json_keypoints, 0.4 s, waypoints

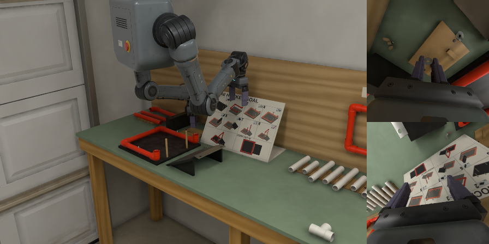R 463 -18 280, 0 0 -100, 0 100 0, 94. L 403 346 46, 1 0 -100, -67 -74 -1, 22. Base. Camera -586 -1528 873, 41 84 -36, 89 -45 -4
{"right": {"points": [463.0, -18.0, 400.1, 463.0, -75.0, 280.1, 463.0, 39.0, 280.1]}, "left": {"points": [401.9, 345.8, 165.8, 388.6, 330.8, 45.7, 416.5, 361.5, 45.9]}, "base": [0.0, 0.0, 0.000]}

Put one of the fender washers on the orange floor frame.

{"right": {"points": [462.9, -17.8, 400.1, 463.0, -74.9, 280.1, 462.9, 39.1, 280.1]}, "left": {"points": [401.6, 345.2, 185.7, 389.1, 331.2, 65.7, 415.0, 359.7, 65.8]}, "base": [-0.1, 0.0, 0.000]}
